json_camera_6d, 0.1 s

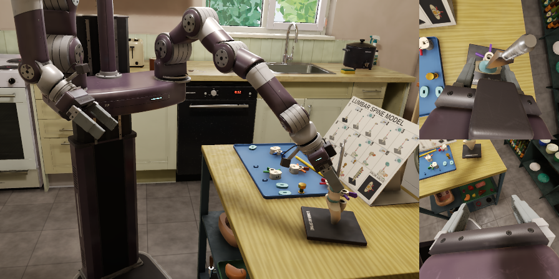R -270 -30 936, 74 66 11, -6 24 -97, 94. L 359 119 1035, 58 78 23, -13 37 -92, 59. Base. Camera 627, 4 -93 -36
{"right": {"position": [-0.270, -0.030, 0.936], "rotation": [0.667, -0.713, -0.217, -0.062, 0.236, -0.970], "gripper": 0.094}, "left": {"position": [0.359, 0.119, 1.035], "rotation": [0.807, -0.502, -0.310, -0.127, 0.366, -0.922], "gripper": 0.059}, "base": [0.000, 0.000, 0.000]}

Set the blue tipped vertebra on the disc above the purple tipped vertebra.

{"right": {"position": [-0.271, -0.030, 0.936], "rotation": [0.666, -0.714, -0.216, -0.063, 0.235, -0.970], "gripper": 0.094}, "left": {"position": [0.331, 0.101, 1.035], "rotation": [0.808, -0.501, -0.310, -0.126, 0.367, -0.922], "gripper": 0.059}, "base": [0.000, 0.000, 0.000]}
